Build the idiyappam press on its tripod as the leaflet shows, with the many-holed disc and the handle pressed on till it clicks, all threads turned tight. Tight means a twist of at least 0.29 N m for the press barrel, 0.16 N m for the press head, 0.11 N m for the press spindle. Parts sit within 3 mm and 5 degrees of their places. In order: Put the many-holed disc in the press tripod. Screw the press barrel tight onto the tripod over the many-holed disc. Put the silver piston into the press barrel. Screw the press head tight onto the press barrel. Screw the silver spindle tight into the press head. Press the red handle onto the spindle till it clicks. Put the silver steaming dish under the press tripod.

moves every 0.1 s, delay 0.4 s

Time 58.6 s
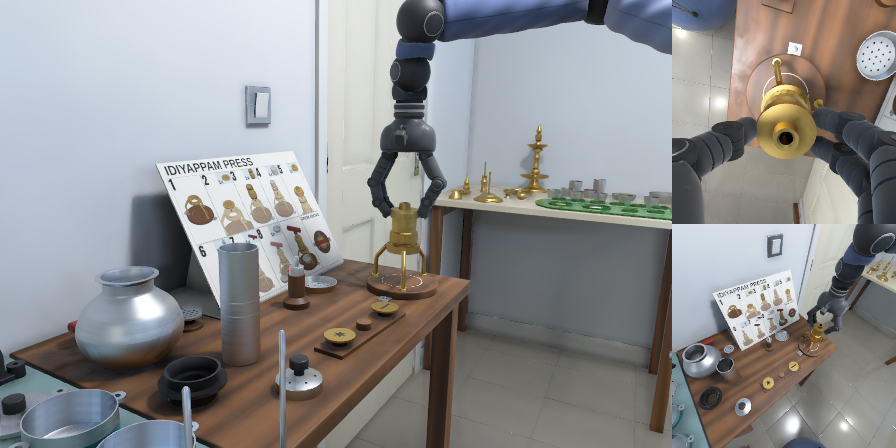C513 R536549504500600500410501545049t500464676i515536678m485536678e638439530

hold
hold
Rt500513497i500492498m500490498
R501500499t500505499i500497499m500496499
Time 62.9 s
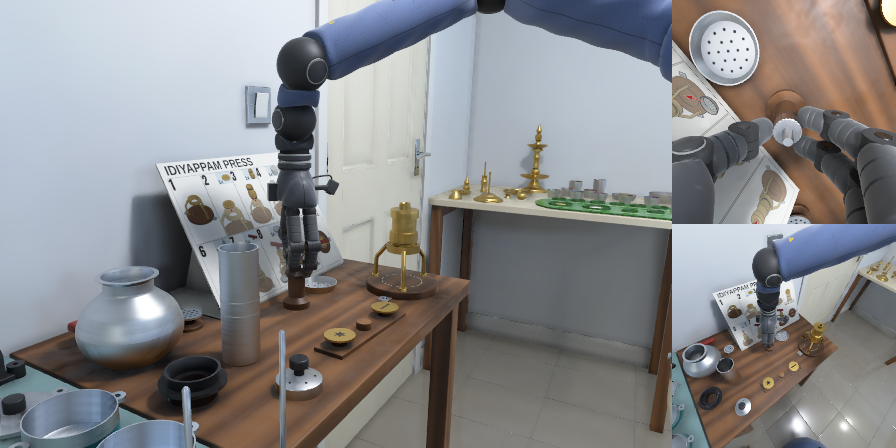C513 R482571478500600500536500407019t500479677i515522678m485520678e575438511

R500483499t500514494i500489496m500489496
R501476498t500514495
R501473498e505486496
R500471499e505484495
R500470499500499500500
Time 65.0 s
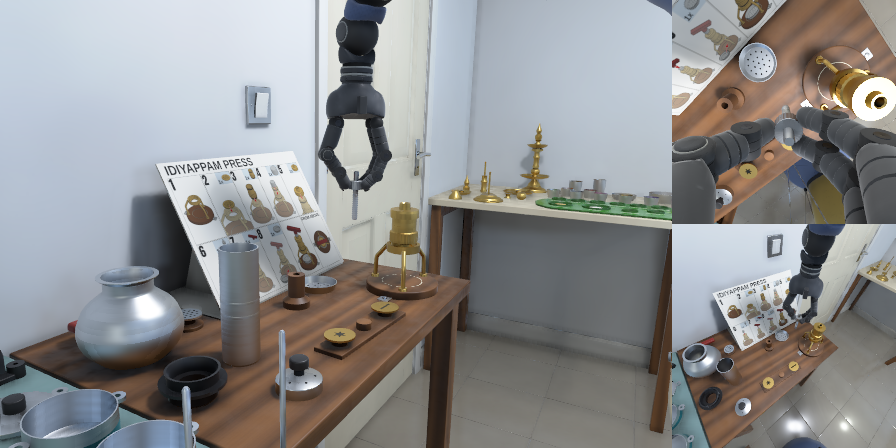C513 R513531494499600499592501539016t500481676i515521678m485519678e618404508

R525488509501458499500e527511510
R520493507501460499500e524526521
R514501505500468499500e515530522
R508504502500477499500e508522516
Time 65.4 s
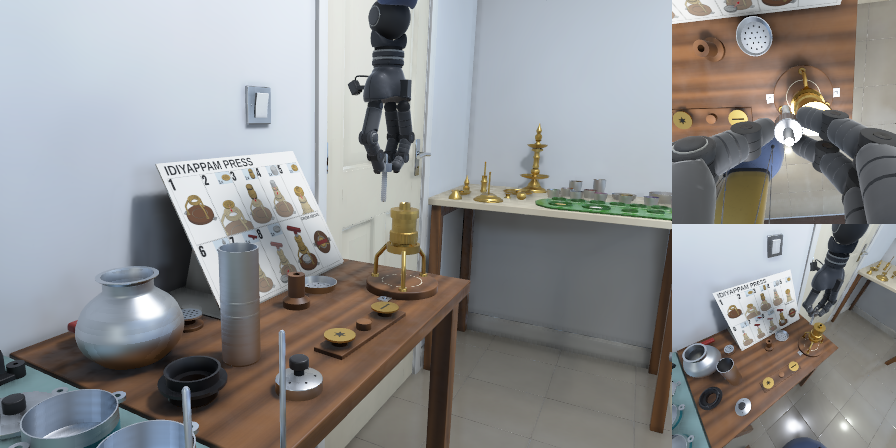C513 R526524499499600499557501582016t500481676i515521678m485519678e631400506

R503503499500487499500
R500499498
hold
hold
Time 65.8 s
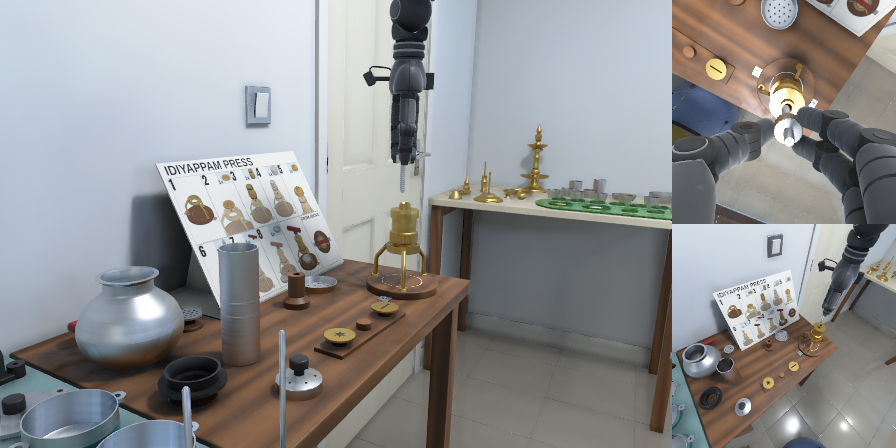C513 R535522503499600500503500600016t500481676i515521678m485519678e641407512

R502504498502500501500
R502508497503500501500
R502509497
R500507498
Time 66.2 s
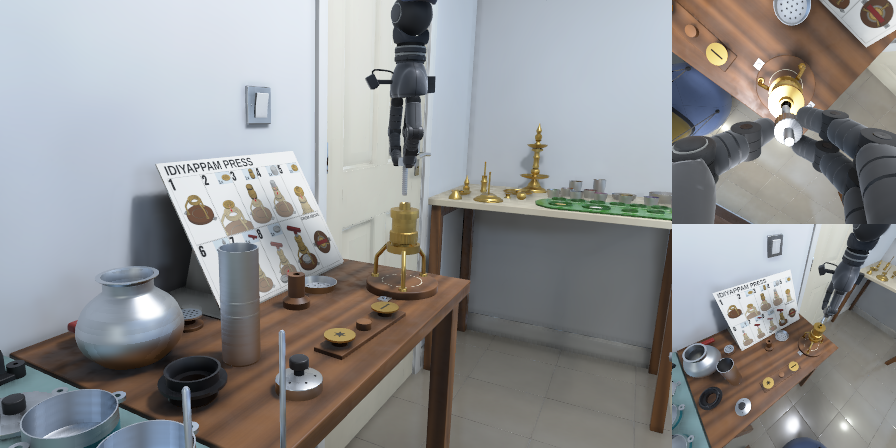C513 R536523504500600500491500600016t500481676i515521678m485519678e641409514

R500504498
R500501499500504501500
R500501498500520501500e501513508
R499501498500538500500
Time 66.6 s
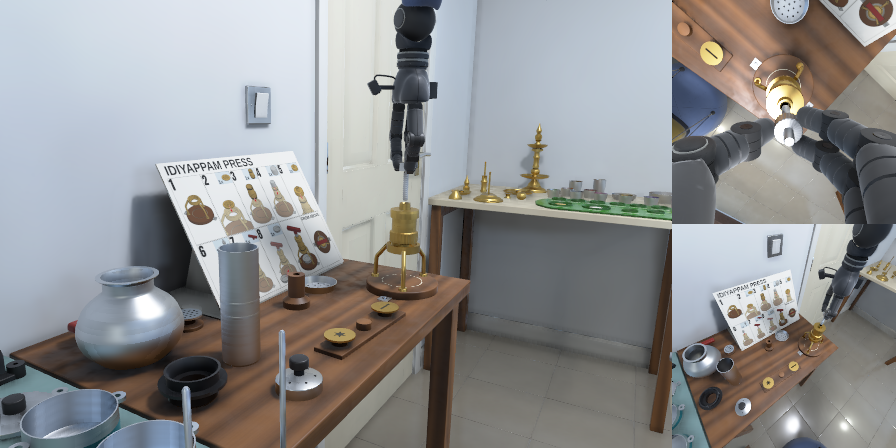C513 R536526504499600502491498600016t500481676i515521678m485519678e641411515

R498501499500547500500
R498501499500548500500e495508505
R499501499500548499500
R498501499500549499500e494507504
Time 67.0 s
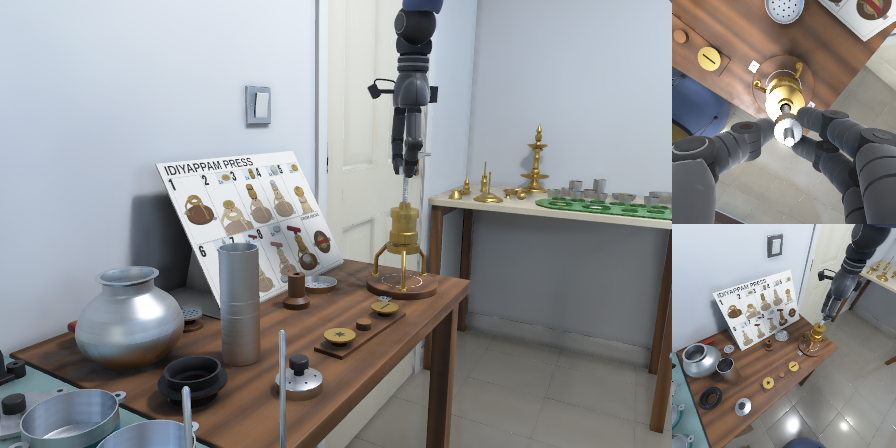C513 R536527503499600502504498600016t500481676i515521678m485519678e642413516

R498501500501549500500
R499501500501549500500e497508505
R500501500500549500500
R500501500500549500500e499510506
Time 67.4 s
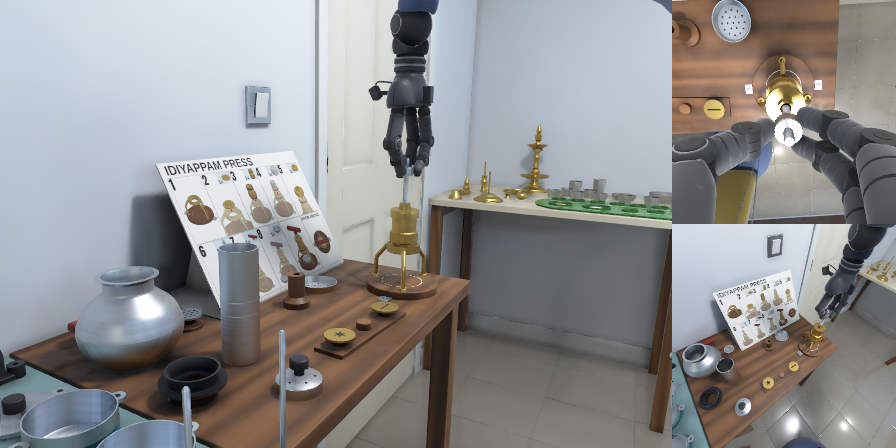C513 R535528503501600502568498574016t500481676i515521678m485518678e639416518

R500501500500548500500
R500501500500548500500e500510505
R501501500500548499500
R501501500500549499500e502510505
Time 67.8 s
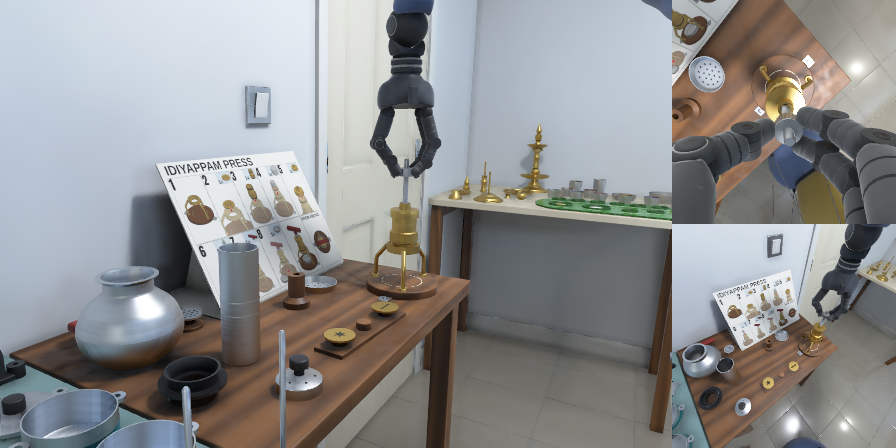C513 R535528504502600501600498510016t500481676i515521678m485518678e638419520

R501501500500548500500
R502501499500549500500e506511506
R502501499500549500500
R502501499500548500500e505511505
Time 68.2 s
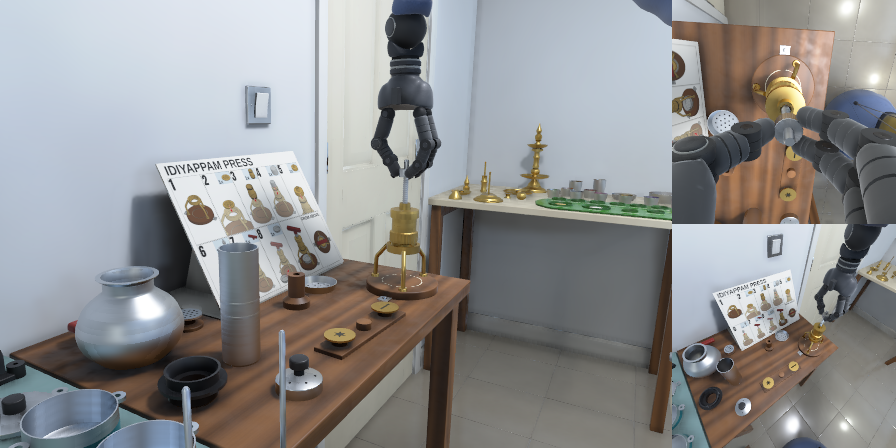C513 R535529505503600499581497441016t500481676i515521678m485518678e638422522

R502501499500548500500
R502501498500549500500e506511505
R502501498500548500500
R501501498500547500500e504509504
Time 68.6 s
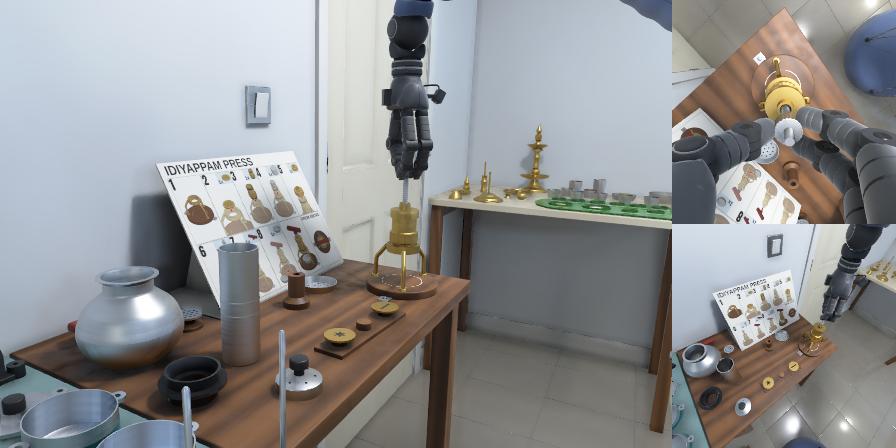C513 R535529505501600497521497402016t500481676i515521678m485518678e640426524

R501501497500547500500t500510496i500490497m500492497
R501501497500547500500t500504499i500496499m500497499e504508503
R501501497499546500500t500499500i500501500m500501500
R501501497500525499500t500498500i500502500m500502500
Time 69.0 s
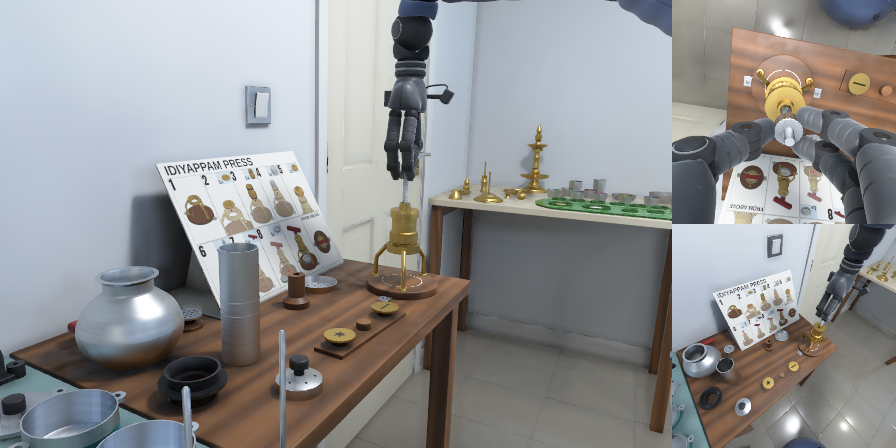C513 R536530506499600497451497413016t500481676i515521678m485518678e642429525

R500500498501488498500t500497500i500504500m500504500e495497499
R499499498502462498500t500497500i500504500m500504500
R498498498502453499500t500494500i500505500m500505500e496494498
R499498499501452500500i500502500
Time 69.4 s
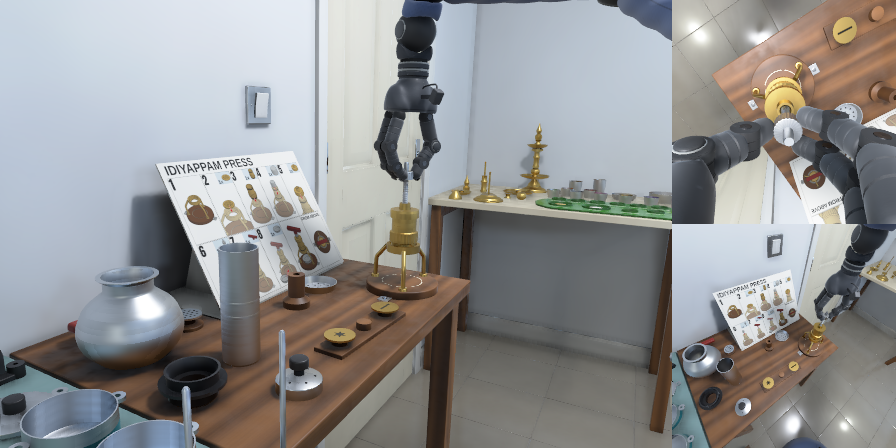C513 R537530505498600498407497464018t500480677i515521678m485519678e644432526

R500498499500452500500t500497500e501497499
R500499499500452500500
R499499499500453500500e501497499
R499499498500453500500
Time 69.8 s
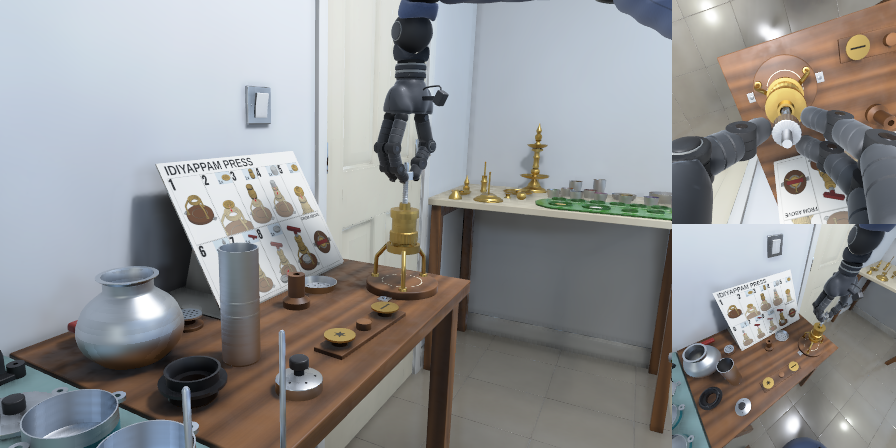C513 R536530505500600500429500430026t500476677i515526678m485523678e641429525

R499498498500452500500e500496498
R499498498500452500500
R499498498500452500500e500496498
R499499497500452500500
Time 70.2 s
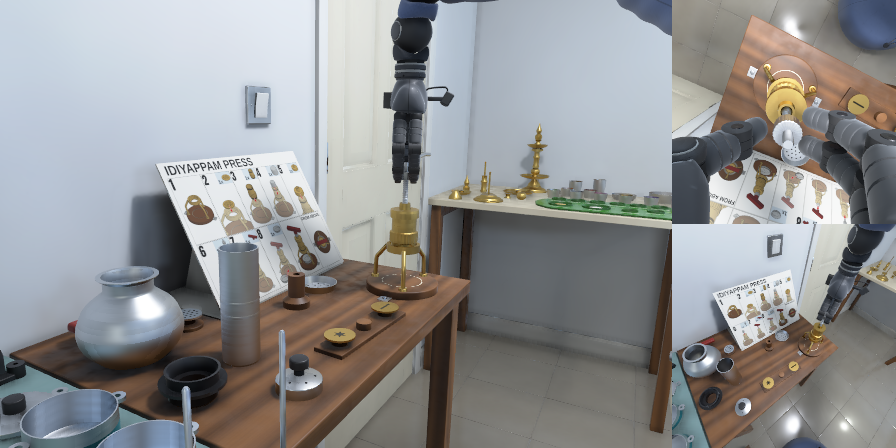C513 R536530505500600500494500400031t500473677i515527678m485526678e641427524

R499498497500453501500e500496498
R500498497500453501500
R500498497500453500500
R500499498500452500500e500496498
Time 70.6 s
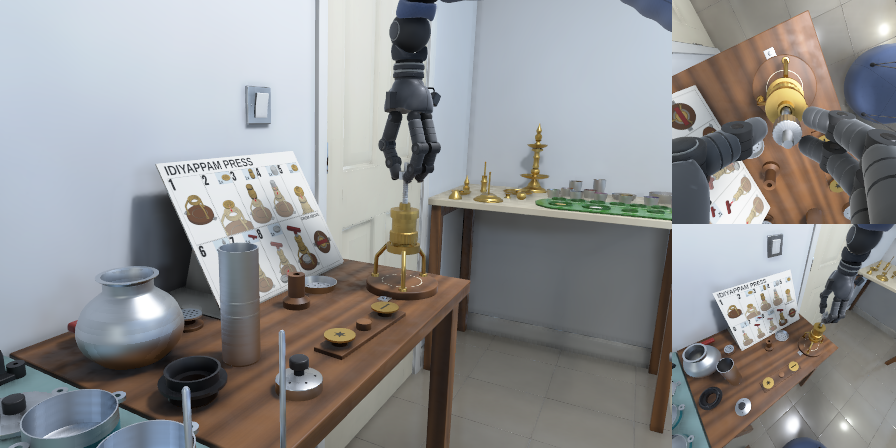C513 R535530505500600500562499421031t500473677i515527678m485526678e640425523

R500499498500453500500
R500498497500452501500e501496497
R501498497500452501500
R501498497500452500500t500503500i500498500m500498500
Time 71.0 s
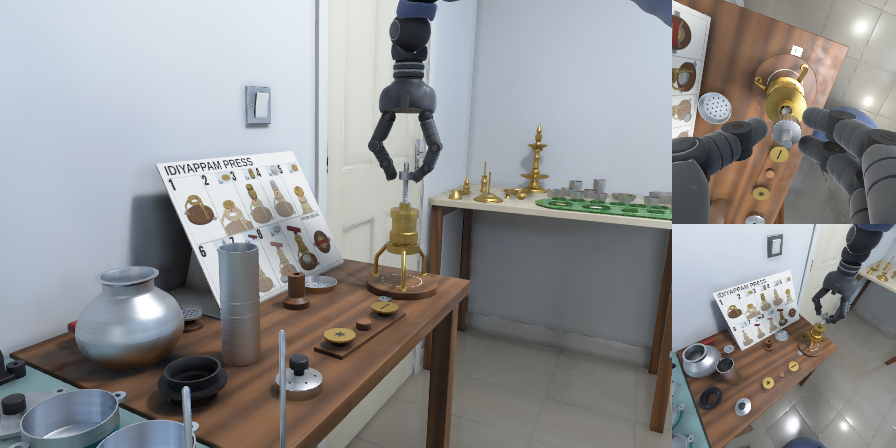C513 R535530504500600499600500490031t500473677i515527678m485526678e640422521

R501499498500453500500t500505500i500496500m500496500e500495497
R501499498500452500500t500505500
R501498498500463500500t500505500i500496500m500496500
R501498498500483501500t500505500i500496500m500496500
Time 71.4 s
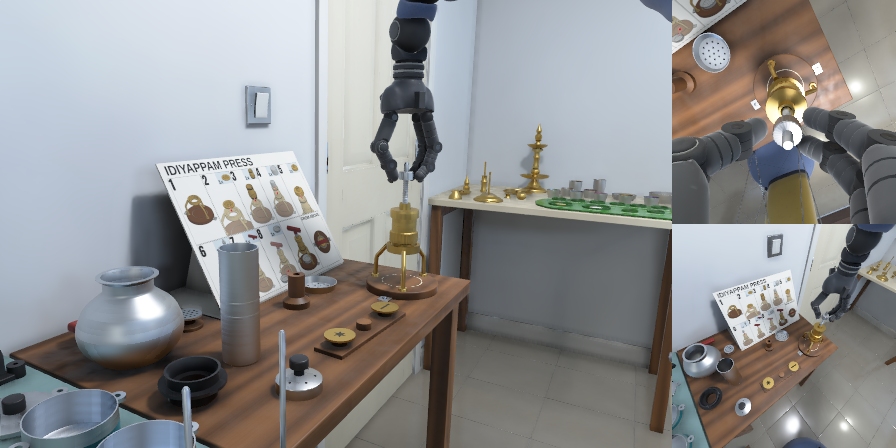C513 R535530504500600499586500552031t500473677i515527678m485526678e640420520

Rt500505500i500496500m500500501
Rt500501500i500501500
Rt500506498i500497499m500496499
R499499499501511499500t500510496i500493498m500492497
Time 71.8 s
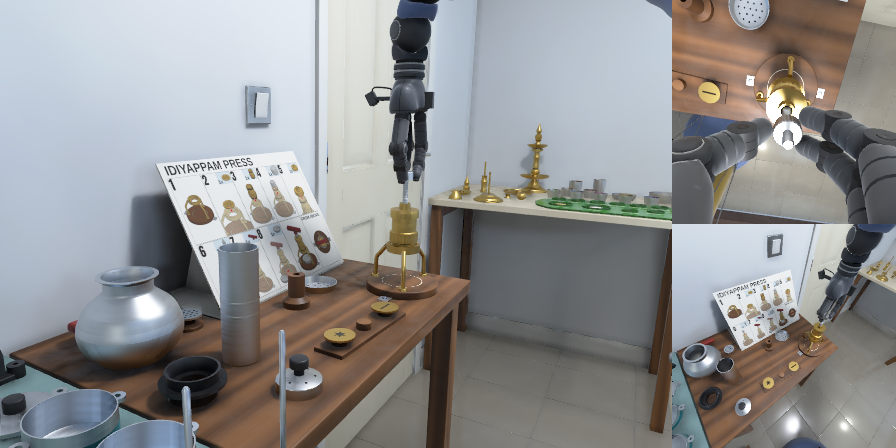C513 R535530504500600499536500593022t500478677i515523678m485522678e640417519

R499499499501530499500t500511496m500492497e498503503
R499499500500543500500t500512496i500492498m500491497
R500499500500547500500t500513495i500491497m500490497e502508505
R500499500500548500500t500514494i500490496m500489496
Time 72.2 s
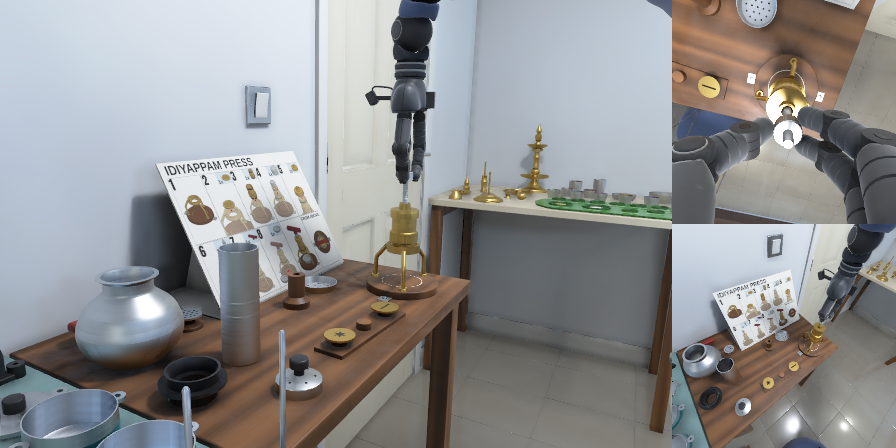C513 R536530504500600499533501595020t500479677i515522678m485522679e641418519

R500499500500548500500t500515494e500508504
R500499500500548500500i500490497
R500499500501548500500e500507504
R501499500501548500500
